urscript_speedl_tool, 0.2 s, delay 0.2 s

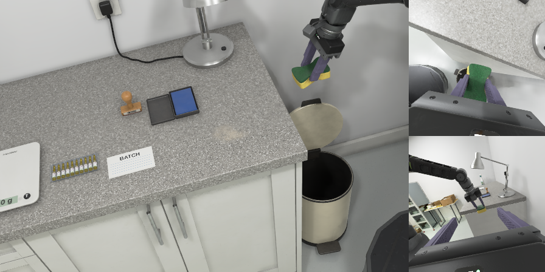R 488 783 1155, -92 18 -34, -33 7 94, 110. L 168 914 1045, -29 95 9, -30 -18 93, 44. Camera 1876, -11 73 67, 99 15 0

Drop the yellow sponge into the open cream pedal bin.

speedl(in_tool([0.000, 0.000, 0.000, 0.00, 0.00, 0.00]), a=5) # right
rq_move(0) # right
speedl(in_tool([-0.143, 0.010, 0.189, -0.12, -0.11, 0.08]), a=5) # left
rq_move(158) # left
